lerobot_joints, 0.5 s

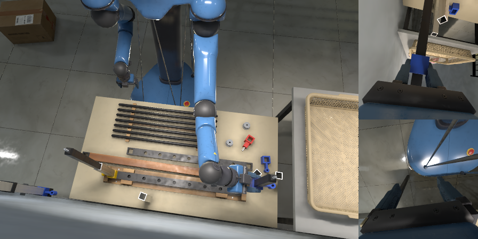R joints -5 -47 135 0 -92 0, 141 -210 587, -7 0 -100, -8 100 0, 94. L joints 7 62 64 -58 -105 57, 690 472 1024, -1 82 -57, -100 -1 0, 40. Torso joints 470. Base. Camera 820 217 2010, -33 -6 -94, -13 99 -2
{"right_j1.pos": -4.5, "right_j2.pos": -47.0, "right_j3.pos": 134.8, "right_j4.pos": 0.3, "right_j5.pos": -91.6, "right_j6.pos": 0.0, "right_grip.pos": 100, "left_j1.pos": 6.8, "left_j2.pos": 61.7, "left_j3.pos": 64.2, "left_j4.pos": -58.0, "left_j5.pos": -105.0, "left_j6.pos": 56.5, "left_grip.pos": 42, "t1.pos": 470.0, "forward.pos": 0.0, "left.pos": 0.0, "turn_left.pos": 0.0}

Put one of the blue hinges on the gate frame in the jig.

{"right_j1.pos": -4.5, "right_j2.pos": -47.0, "right_j3.pos": 134.8, "right_j4.pos": 0.3, "right_j5.pos": -91.6, "right_j6.pos": 0.0, "right_grip.pos": 100, "left_j1.pos": 6.9, "left_j2.pos": 51.8, "left_j3.pos": 60.1, "left_j4.pos": -55.6, "left_j5.pos": -97.3, "left_j6.pos": 68.4, "left_grip.pos": 31, "t1.pos": 470.1, "forward.pos": 0.0, "left.pos": 0.1, "turn_left.pos": 0.0}
